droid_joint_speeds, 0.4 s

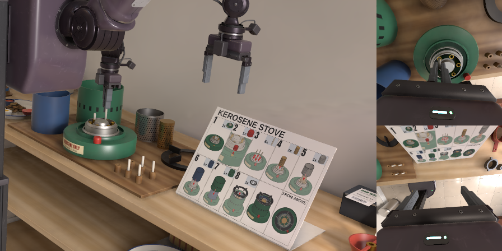R joints -3 134 9 118 -70 40 130, 390 -364 399, 0 0 -100, 0 -100 0, 110. L joints 103 42 -123 95 -65 8 -53, 501 236 164, 0 0 -100, -25 -97 0, 7. Torso joints 821. Base. Camera -718 -1236 703, 72 63 -29, 68 -72 12

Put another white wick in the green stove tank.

[0.00, 0.00, 0.00, 0.00, 0.00, 0.00, 0.00, 0.00, -0.19, -0.07, -0.03, -0.13, 0.14, -0.08, -0.03, 0.80, 0.000, 0.000, 0.000, 0.000]
